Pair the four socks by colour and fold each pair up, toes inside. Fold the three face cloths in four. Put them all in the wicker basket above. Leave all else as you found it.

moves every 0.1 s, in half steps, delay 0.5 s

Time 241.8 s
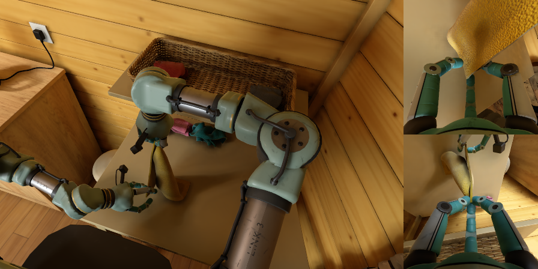C552 R478638354493598518439481577000t500492648i507505649m494504648e542573306 L469697339569561540565424504030t500522647i521488647m480488647e364643335

Lt500495500i495502500m505503500
Lt500495500i495502500m505503500
Lt500495500i495502500m505503500
Lt500494500i495503500m505503500
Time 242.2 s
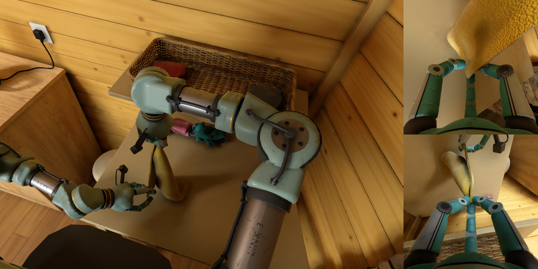C552 R478638354493598518439481577000t500492648i507505649m494504648e542573306 L469697339569561540565424504018t500516647i516491647m486492647e364643335

Lt500494499i495503499m506503499
Lt500493499i494504499m507504499
Lt500494497i493505496m507504496
Lt500480488i476515483m524514482
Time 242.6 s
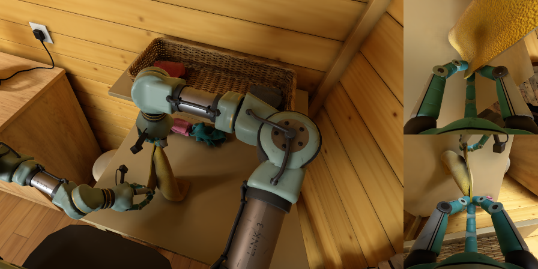C552 R478638354493598518439481577000t500492648i507505649m494504648e542573306 L469697339569561540565424504006t500510647i511493647m491495647e364643335

Lt500468477i462522466m537521464
Lt500463470i458525455m541523453
Lt500464471m540524454
L502496498i459525456m540524454
hold
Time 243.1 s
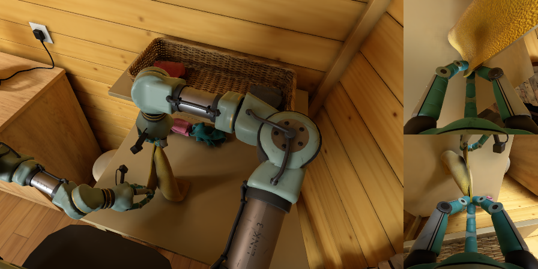C552 R478638354493598518439481577000t500492648i507505649m494504648e542573306 L469697339569561540565424504002t500507649i511493649m494496649e364643335

hold
L500496498
L500496498
hold
L500496498
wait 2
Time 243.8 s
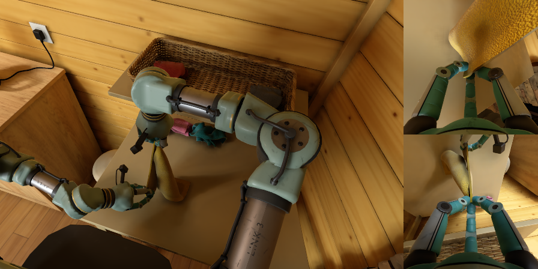C552 R478638354493598518439481577000t500492648i507505649m494504648e542573306 L469697339569561540565424504000t500505647i509493648m496497648e365643335

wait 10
R503498495500498500500 L498496500500500502500
R504498493 L496494499
R506498489500496498500 L489490502497500503500
R509498488500494498500 L484486501495502503500
R512496484500490498500 L475482503495502505500
R514498481500488498500 L471480504494502507500
R517498479500488498500 L467478503492502509500
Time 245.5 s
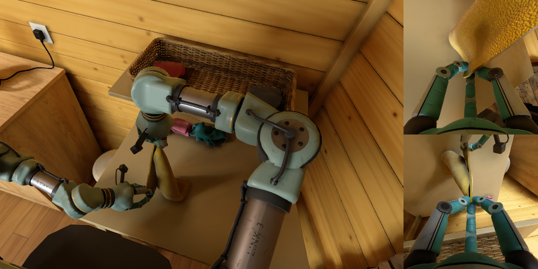C552 R478638354493598518439481577000t500492648i507505649m494504648e542573306 L469697339568561539565424504000t500505647i509493648m496497648e364643335

R520498476502488498500 L464476505492504510500
R520498476502488498500 L462472504490504510500
R520498474500488498500 L462470506492504510500
R520498474500490498500 L464470505490504510500
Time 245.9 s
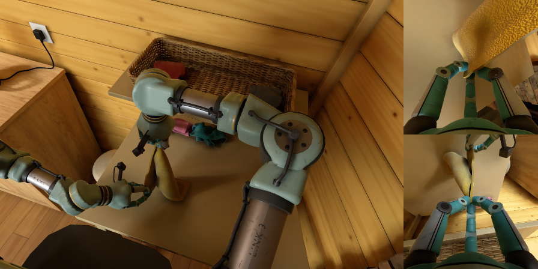C552 R479638353493598518436481575000t500492648i507505649m494504648e543573306 L466695340568563538567426505000t500505647i509493648m496497648e362639336

R520498474500490498500 L466470505490504510500
R520498474 L471470504489504512500
R520500474500494498500 L474468505491504512500
R520500476 L479468504493504513500
